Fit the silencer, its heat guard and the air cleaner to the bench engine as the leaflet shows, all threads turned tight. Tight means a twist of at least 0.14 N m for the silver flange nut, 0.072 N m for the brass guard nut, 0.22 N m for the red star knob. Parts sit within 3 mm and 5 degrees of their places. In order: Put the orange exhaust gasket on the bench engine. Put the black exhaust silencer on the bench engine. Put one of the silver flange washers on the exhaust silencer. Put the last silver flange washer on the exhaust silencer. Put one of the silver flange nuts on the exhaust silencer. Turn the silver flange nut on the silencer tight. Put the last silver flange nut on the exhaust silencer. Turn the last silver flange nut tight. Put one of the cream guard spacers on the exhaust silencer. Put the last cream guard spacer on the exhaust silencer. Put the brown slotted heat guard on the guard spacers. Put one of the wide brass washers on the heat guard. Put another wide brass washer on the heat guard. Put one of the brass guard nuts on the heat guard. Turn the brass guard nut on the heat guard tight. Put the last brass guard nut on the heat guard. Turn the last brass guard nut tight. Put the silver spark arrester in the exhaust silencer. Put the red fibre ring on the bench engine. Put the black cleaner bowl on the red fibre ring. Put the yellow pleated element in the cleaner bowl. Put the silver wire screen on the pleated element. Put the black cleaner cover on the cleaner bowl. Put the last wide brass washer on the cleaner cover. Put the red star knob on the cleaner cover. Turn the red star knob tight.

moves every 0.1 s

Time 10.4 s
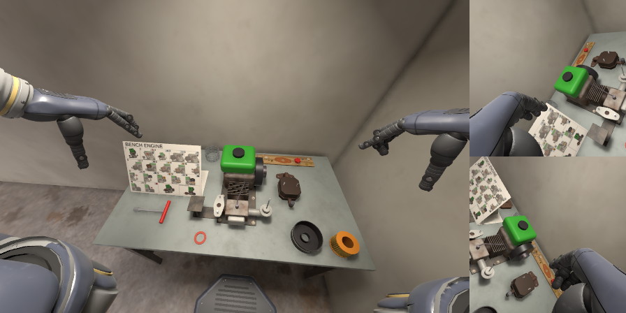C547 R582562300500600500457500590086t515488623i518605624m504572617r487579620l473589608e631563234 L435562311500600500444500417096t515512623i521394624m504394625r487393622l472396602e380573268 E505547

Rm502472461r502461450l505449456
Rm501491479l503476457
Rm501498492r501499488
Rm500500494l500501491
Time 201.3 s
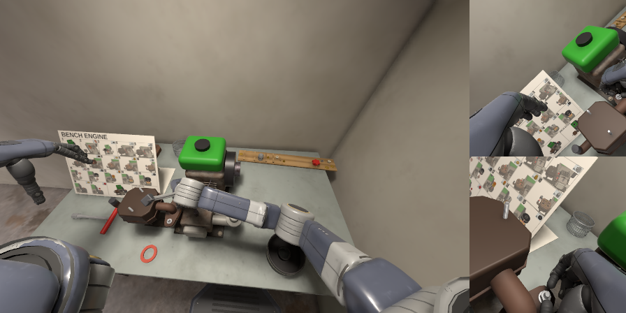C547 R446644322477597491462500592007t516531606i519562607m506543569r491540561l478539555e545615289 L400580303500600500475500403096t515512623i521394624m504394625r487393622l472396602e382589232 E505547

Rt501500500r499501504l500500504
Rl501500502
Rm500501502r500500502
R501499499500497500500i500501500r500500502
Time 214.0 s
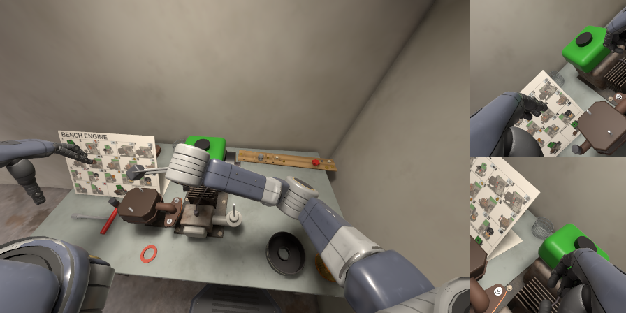C547 R466608320487599497477500597009t518530606i518564608m507544574r490540566l478540559e544600301 L400581303500600500475500403096t515512623i521394624m504394625r487393622l472396602e382589232 E505547

R545471494501507494500
R548475494501506494500e520482511
R549479495501506494500e538461520
R551485495500506494500e550450519
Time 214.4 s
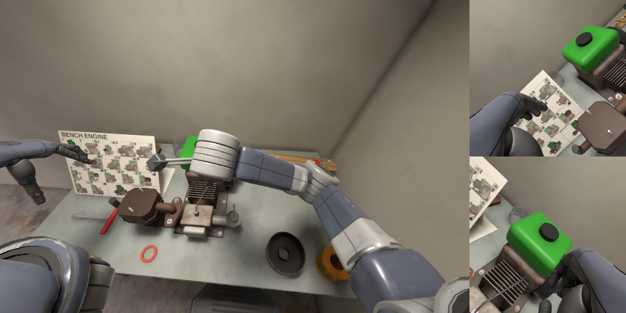C547 R486597318495600500486499599009t518530606i518564608m507544574r490540566l478540559e555590307 L400581303500600500475500403096t515512623i521394624m504394625r487393622l472396602e383589232 E505547

R551491495500506495500e552455510
R543499495500505496500e546467502
R532506496499503497500e537478497
R518506497e520489496
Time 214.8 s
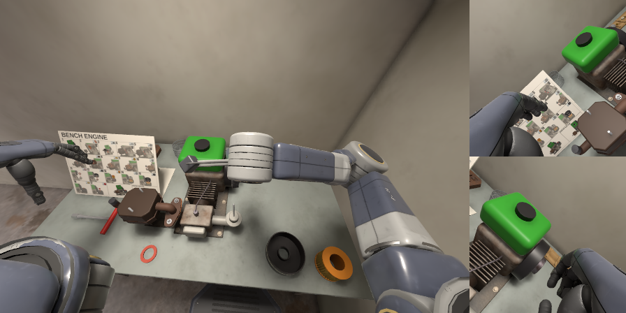C547 R502597316499600501492499600009t518530606i518564608m507544574r490540566l478540559e574575308 L400581303500600500475500403096t515512623i521394624m504394625r487393622l472396602e382589232 E505547

Re506497498
hold
hold
hold
hold
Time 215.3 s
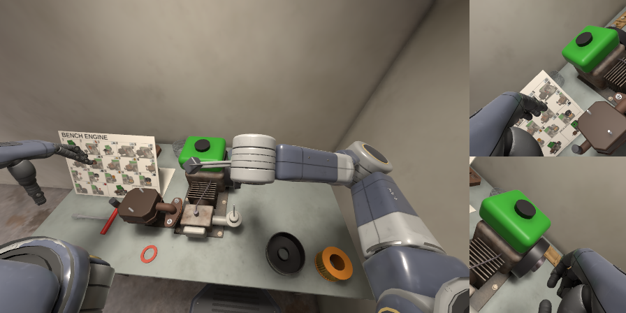C547 R503598316500600500492500600009t518530606i518564608m507544574r490540566l478540559e577575308 L400581303500600500475500403096t515512623i521394624m504394625r487393622l472396602e383589232 E505547

L500502501t500492501i500508501m500508500r500508500l500506503
L498506504500499500500t500489501i500512501m500512500r500512500l500509505
L497510506t500489501i500513501m500512500r500512500
L497512506500499500500t500488500i500511500m500512500r500512500l501506503
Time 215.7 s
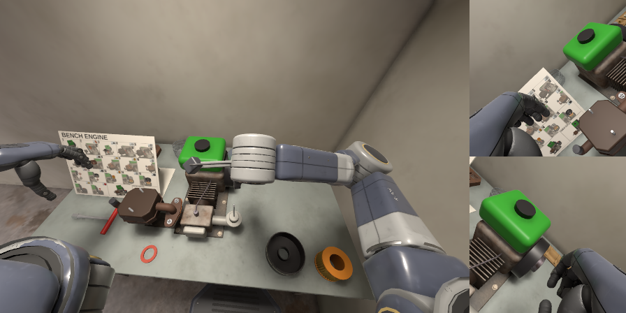C547 R503598316500600500492500600009t518530606i518564608m507544574r490540566l478540559e576575308 L399584305500600499476500403081t515502624i521406625m504405625r488404622l472403606e383591233 E505547

L497514507500498500500t500488500i500511500m500512500r500512500l501508503
L497517507501498501500t500488500i500511500m500512500r500512500l501510502
L497519506501498501500t500488500i500511500m500512500r500512500l500511501
L497520506500497500500t500489500i500511500m500512500r500512500l500512500
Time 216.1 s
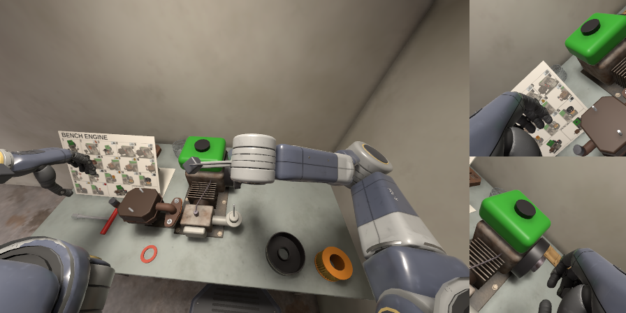C547 R503598316500600500492500600009t518530606i518564608m507544574r490540566l478540559e576575308 L397593309500600500479500402050t515486624i521421626m504421625r488421622l473417609e386597233 E505547

L497520506500497500500t500491500i500505500m500505500r500505500l500510500
L497520505500497500500t500498500i500505500m500505500r500505500l500505500e507513496
L497520504501497501500t500498500r500502500l500503500
R501499499 L498520504501497501500t500497499i500504499
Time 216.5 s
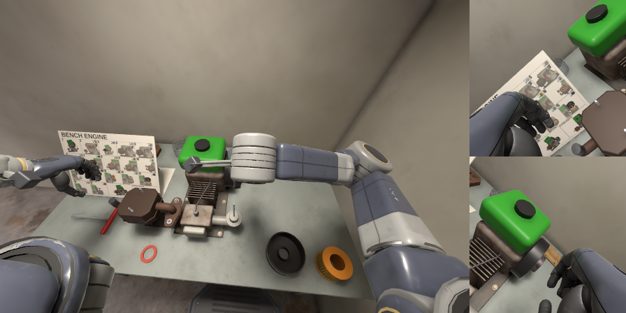C547 R503598316500600500492500600009t518530606i518564608m507544574r490540566l478540559e576575308 L395602312500600500484500401038t515481624i521428626m504427625r488427622l473424609e390603231 E505547

L499521503500497500500t501484497i500509498m500505499e513519503
L499521502500497500500t500497500i500502500m500501500e516523507
L499521502500497500500t500502501i500497501m500499500e519525508
L499520502500498500500e520524509
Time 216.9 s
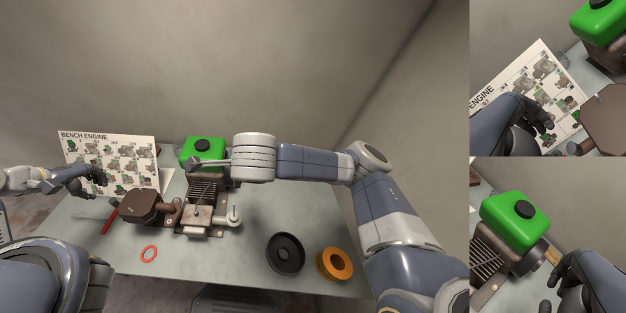C547 R503598316500600500492500600009t518530606i518564608m507544574r490540566l478540559e576574308 L394612313500600500488500401032t515476624i521429625m504428625r488427622l473425609e397613233 E505547

L500519501500498501500i500497500e520522508
L500517500500498501500e520519508
L500514500e518516506
L501513500500499500500e515512504
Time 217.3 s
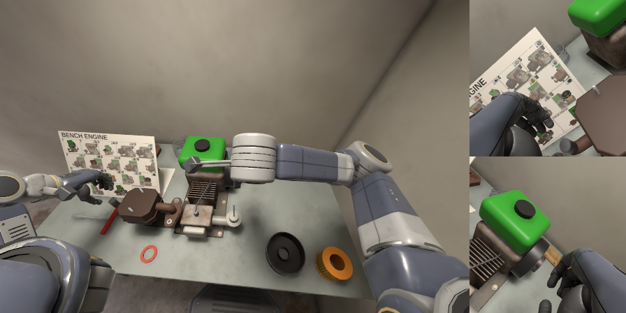C547 R503598316500600500492500600009t518530606i518564608m507544574r490540566l478540559e576575308 L394620314500600500491500400035t515478625i521428625m504427625r488427622l473425609e405621237 E505547

L501511499e512511503
L501508499500499500500e510509503
L501504499
hold
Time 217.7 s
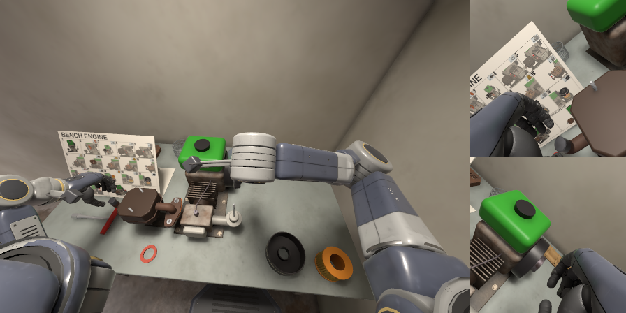C547 R503598316500600500492500600009t518530606i518564608m507544574r490540566l478540559e576574308 L394623314500600500492500400035t515478625i521428625m504427625r488427622l473425609e410625238 E505547

hold
L500506499e509506503
L500513499e518512506
L501515499e521513507
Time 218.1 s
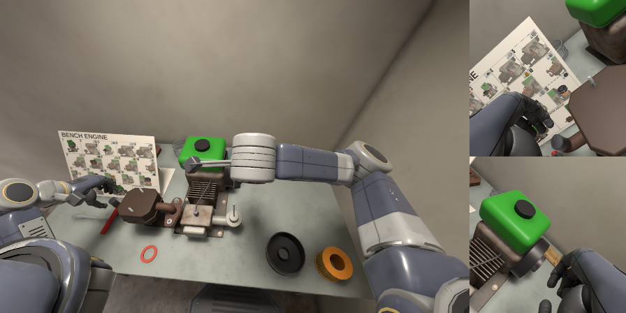C547 R503598316500600500492500600009t518530606i518564608m507544574r490540566l478540559e576574308 L394627314500600500492500400035t515478625i521428625m504427625r488427622l473425609e414627239 E505547

L501514499e519511507
L501511499
L501507499
L501503498
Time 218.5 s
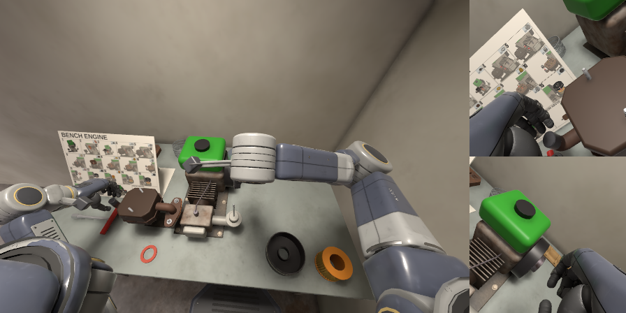C547 R503598316500600500492500600009t518530606i518564608m507544574r490540566l478540559e576575308 L394631314500600500492500400035t515478625i521428625m504427625r488427622l473425609e419631241 E505547

hold
L501499499
Lt500495500i500504500m500504500r500504500l500504500
Lt500487500i500512500m500512500r500512500l500512500
Lm500512500r500512500l500512500
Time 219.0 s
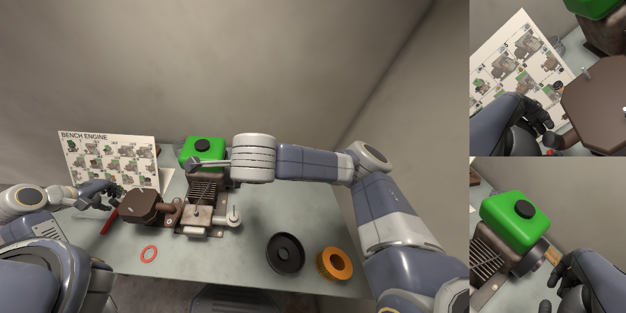C547 R503598316500600500492500600009t518530606i518564608m507544574r490540566l478540559e576575308 L394631314500600500492500400027t515474625i521432625m504432625r488431622l472429609e420631241 E505547

Lt500498500i500503500m500502500r500506500l500506500
Lt500494498i500502499m500500499r500504500l500503500
Lt501486495i500506498m500501499l500502500
Lt502479492i499510496m500505498
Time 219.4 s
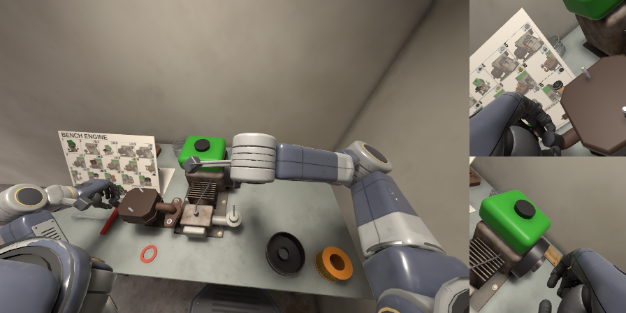C547 R503598316500600500492500600009t518530606i518564608m507544574r490540566l478540559e576575308 L394631314500600500492500400016t515468624i521436625m504437625r488440622l472437609e420631241 E505547

Lt502481493i499510496
L501499500t502481493i499513496m500504498r500501500l500502500
Lt502482494m500504499
hold
Lt502486496i500511497m500502500
L501499500t502488496i500509497
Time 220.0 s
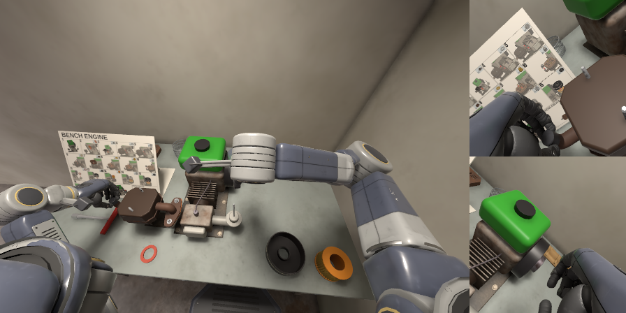C547 R503598316500600500492500600009t518530606i518564608m507544574r490540566l478540559e576575308 L394632314500600500492500400014t515467624i521436625m504439625r488441622l472440609e420631241 E505547

L501499501
L501499502
L501499502t502485495i499510497
L501499502t503482494i499510497m500502499
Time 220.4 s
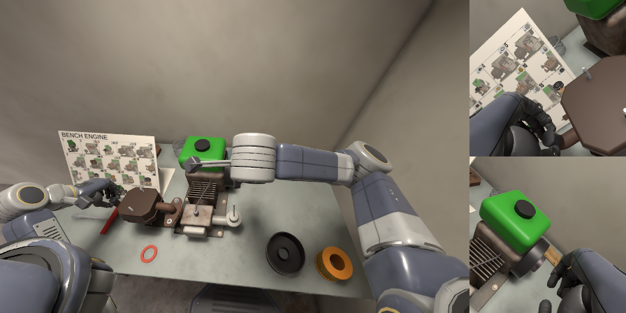C547 R503598316500600500492500600009t518530606i518564608m507544574r490540566l478540559e576575308 L394632315500600500492500400014t515468624i521437625m504439624r488441622l472440609e420631241 E505547

L501499502t503480493i499511497
hold
hold
L501499501
hold
L501499499
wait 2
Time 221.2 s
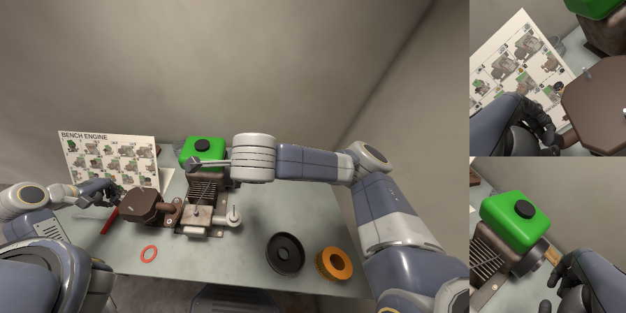C547 R503598316500600500492500600009t518530606i518564608m507544574r490540566l478540559e576575308 L394632315500600500492500400014t515467624i521437625m504439624r488441622l472440609e419631241 E505547

hold
L501499499
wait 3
Lt503484495i499510497
Lt501493499i500504499m500501500
Lt500501500i500499500m500499500
Lt500502500i500498500m500498500r500498500l500498500
Lt500503500i500497500m500497500r500496500l500496500
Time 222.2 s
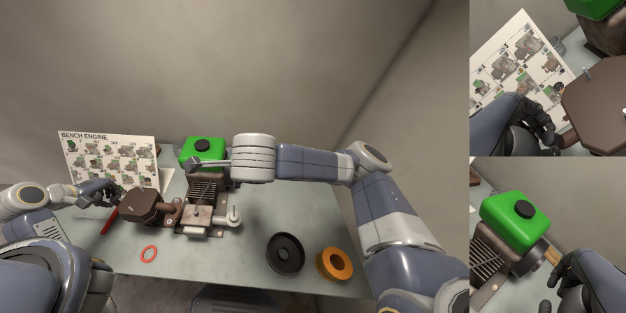C547 R503598316500600500492500600009t518530606i518564608m507544574r490540566l478540559e576575308 L394631315500600500492500400017t514469624i521435626m503438625r488441622l472440609e419631241 E505547

Lt500504500i500496500m500496500r500495500l500495500
Lt500509500i500493500m500491500r500489500l500489500
Li500495500r500489500l500489500
Lm500494501
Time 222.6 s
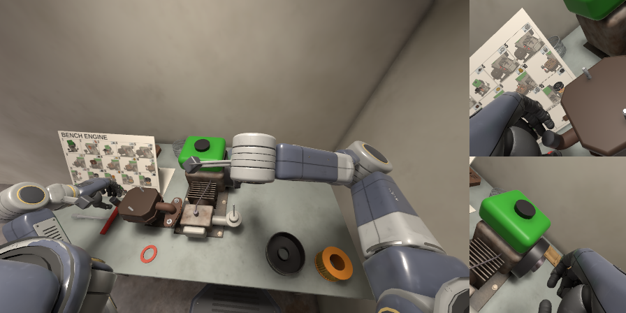C547 R503598316500600500492500600009t518530606i518564608m507544574r490540566l478540559e576575308 L394632315500600500492500400032t514476624i521429626m503430624r488430622l472429609e419631241 E505547

Lr500497500
Lt501501500
hold
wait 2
L500499501
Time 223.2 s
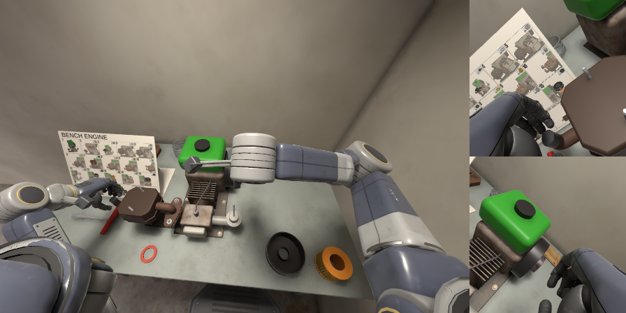C547 R503598316500600500492500600009t518530606i518564608m507544574r490540566l478540559e576575308 L394632315500600500492500400035t515478624i521428626m503428625r488427622l472426609e419631241 E505547

L500499502501500500500t500496500i500505500m501505500r500505500l500504500
Lt500488500i500513500m501513500r500513500l500512500
Li500513500r500513500l500512500
Lt500490500i500507499m500506499r500506500l501505500
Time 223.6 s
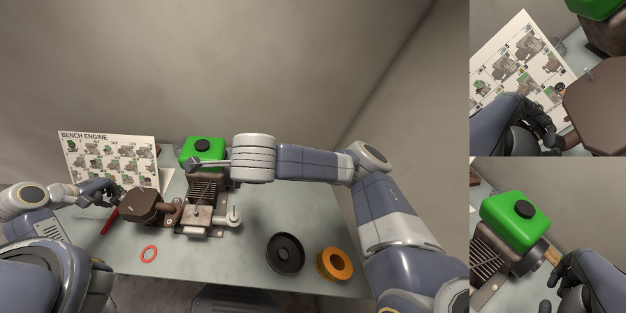C547 R503598316500600500492500600009t518530606i518564608m507544574r490540566l478540559e576575308 L393631316500600500492500400017t515471625i521438626m504439626r487439622l472437609e419630241 E505547

Lt500499499m500500499r500506499l501506500
L501500500t501492497i499506498m500500499
Lt502484495i499510497m500503499
Lt502479493i499512496m500505498
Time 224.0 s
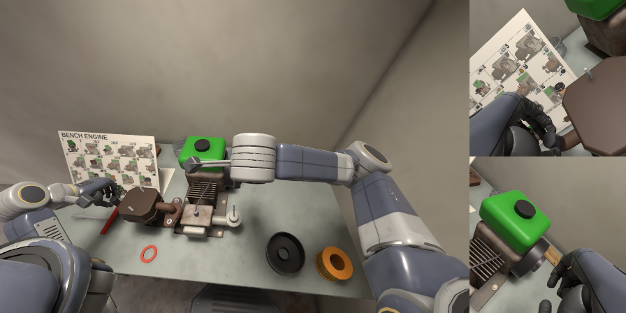C547 R503598316500600500492500600009t518530606i518564608m507544574r490540566l478540559e576575308 L393632316500600500492500400016t515470624i521439625m504440624r487443621l473441609e419631241 E505547

hold
Lt503479493i499513496m500504499r500502500l500502500
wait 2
Lm500502499
hold
L501499499
L501499498
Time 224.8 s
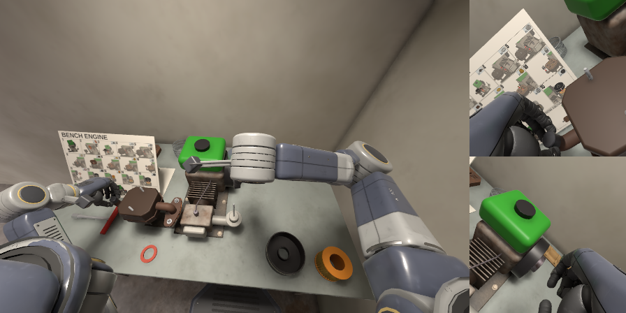C547 R503598316500600500492500600009t518530606i518564608m507544574r490540566l478540559e576575308 L394632316500600500492501400013t514469624i521439626m504442624r487445621l473443609e419631242 E505547

L500499497
L500499496
hold
L500499496t503481494i500515495m500504499
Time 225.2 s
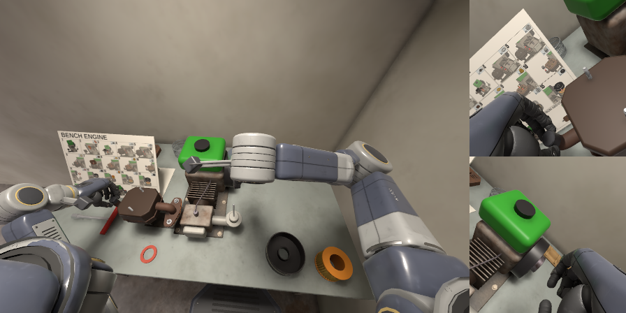C547 R503598316500600500492500600009t518530606i518564608m507544574r490540566l478540559e576575308 L393632315500600501492501400013t515468624i521438626m504441624r487445621l473443609e420631241 E505547

hold
hold
hold
L501499499500500500500t502483494i498517494m501504498
hold
hold
hold
L501499499
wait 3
Lt502488496i500512496m500503498
Lt500496499i500503499m500501500
Lt500501500i500499500m500499500r500499500l500499500
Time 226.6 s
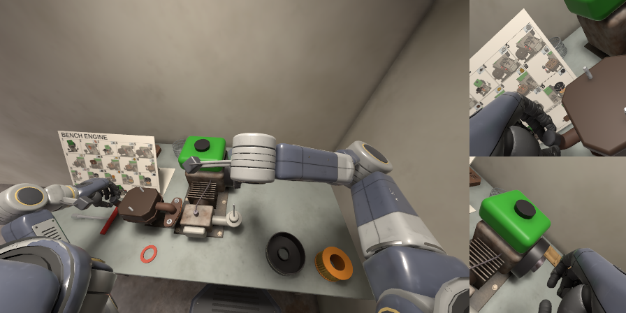C547 R503598316500600500492500600009t518530606i518564608m507544574r490540566l478540559e576575308 L393632315500600501492501400014t515468624i521436626m504441625r487445621l473443609e420631241 E505547

Lt500502500i499498500m500497500r500497500l500497500
Lt500503500i499497500m500496500r500496500l500496500
Lt500504500i500496500m500495500r500494500l500494500
Lt500509500i500491499m500489500r500489500l500488500
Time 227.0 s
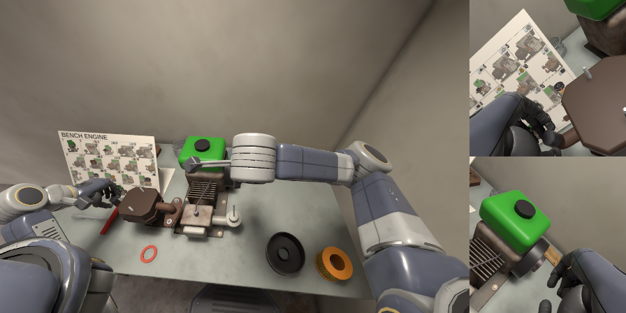C547 R503598316500600500492500600009t518530606i518564608m507544574r490540566l478540559e576575308 L393631315500600501492501400021t515471624i521433626m504437625r487441621l473439609e420631241 E505547

Li500493499r500489500
Li500496499r500489500l500490500
Lm500498501l500494500
Li500501500
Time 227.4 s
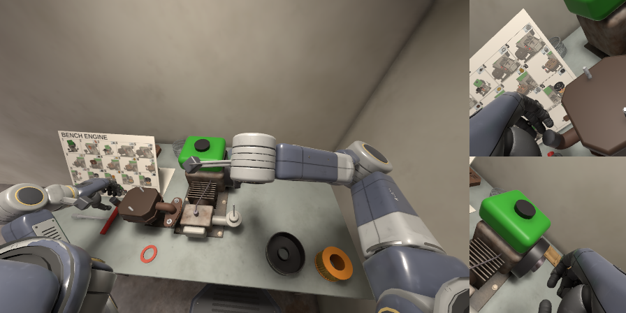C547 R503598316500600500492500600009t518530606i518564608m507544574r490540566l478540559e576575308 L393631315500600501492501400036t515478624i521427625m504428625r487428621l473426609e420631241 E505547

hold
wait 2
L501500499499499501500t500496500i500504500m500505500r500503500l500503500
Lt500488500i500512500m500512500r500511500l500511500
Li500512500m500513500l500511500
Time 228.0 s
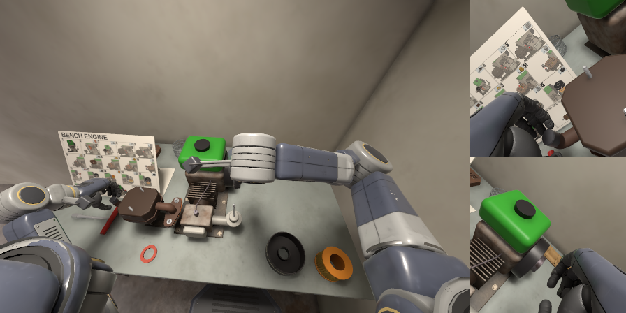C547 R503598316500600500492500600009t518530606i518564608m507544574r490540566l478540559e576575308 L393632315499600500493500400028t515475624i521431626m504433626r487431621l472429610e420631241 E505547

Lt500490500i500508500m500506500r500510500l500510500
Lt500497500i500500499m500504499r500504500
Lt501498499i500505498m500501499r500506500l500506500
Lt502490496i500510497m500504498
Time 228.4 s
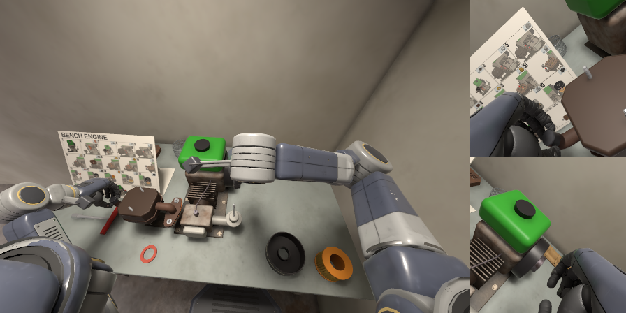C547 R503598316500600500492500600009t518530606i518564608m507544574r490540566l478540559e576575308 L393632315499600500493500400016t515468624i521435626m504440625r487441621l472439610e420631241 E505547

Lt502484494i499513496m500505498
Li499512497
Li499513497r500501500l500501500
hold
Li500513496
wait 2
L501499497
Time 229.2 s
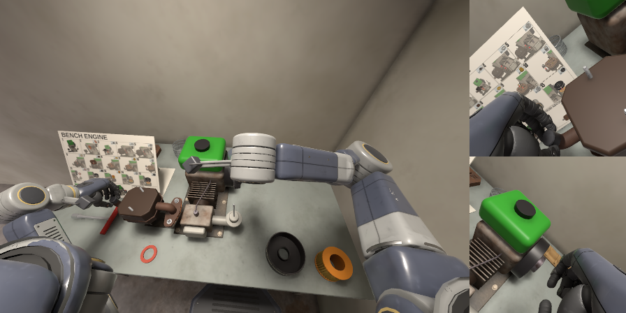C547 R503598316500600500492500600009t518530606i518564608m507544574r490540566l478540559e576575308 L393632315500600500493500400013t515467624i522437626m504441625r487445621l472443610e420631241 E505547

hold
L501499496t502484495i499514496
L501499495t502483494i498515495m501504498
L501499495
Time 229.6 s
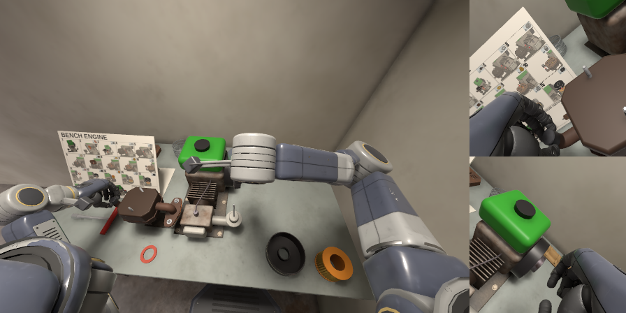C547 R503598316500600500492500600009t518530606i518564608m507544574r490540566l478540559e576574308 L393632314499600500493500400012t515466623i522436626m504441625r487445621l472443610e420631241 E505547

L501499495e503501503
hold
hold
L501499499500500500500
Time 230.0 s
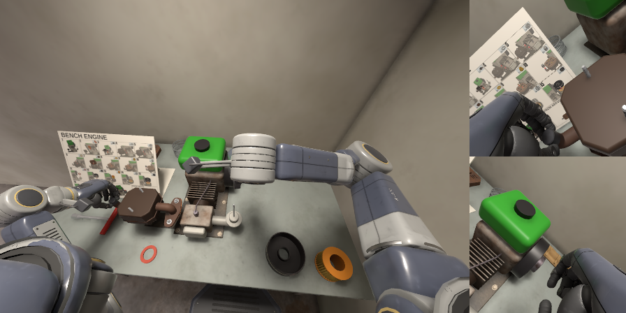C547 R503598316500600500492500600009t518530606i518564608m507544574r490540566l478540559e576574307 L393632313500600500493500400013t515466623i521436626m504441625r487445621l472443610e421631241 E505547

hold
L501499498
hold
hold
L501499499
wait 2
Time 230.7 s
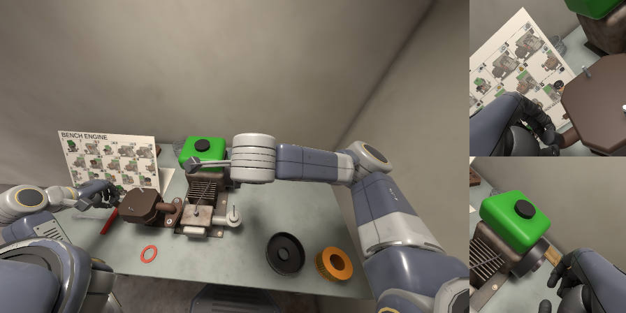C547 R503598316500600500492500600009t518530606i518564608m507544574r490540566l478540559e576575308 L393632314500600500493500400013t515466623i521436626m504441625r487445621l472443610e421632242 E505547

hold
Lt502488496i500512496m500503499
Lt501496499i500504499m500501500
Lt500501500i500499500m500499500r500499500l500499500
Lt500502500i499498500m500497500r500497500l500497500
Lt500503500i499497500m500496500r500496500l500496500
Lt500504500i500496500m500495500r500495500l500495500
Lt500509500i500492499m500490500r500486500l500489500
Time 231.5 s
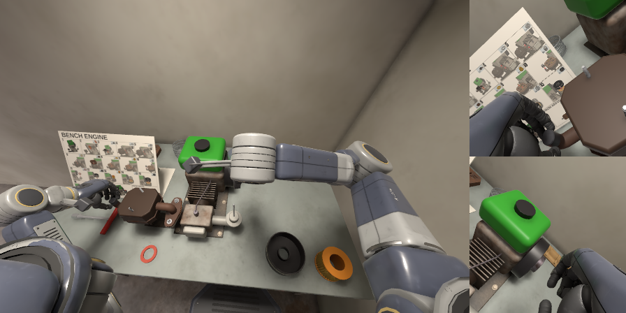C547 R503598316500600500492500600009t518530606i518564608m507544574r490540566l478540559e576575308 L394632314500600500493500400020t515470624i520433626m504437625r487441621l472439610e421631242 E505547

Li501494499m500491500r500489500
Li500497499r500490500l500490500
Ll501493500
Li500501500r500497500
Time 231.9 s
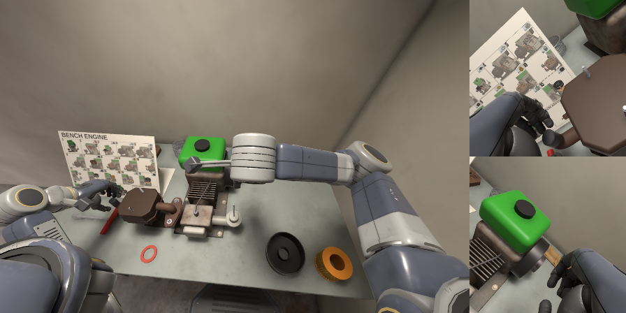C547 R503598316500600500492500600009t518530606i518564608m507544574r490540566l478540559e576575308 L394632314500600500493500400035t515478624i521427625m504428625r487428621l472427610e421631242 E505547

hold
hold
hold
L500499499500501500500t500497500i500503500m500504500r500504500l500502500
Lt500489500i500511500m500511500r500511500l500510500
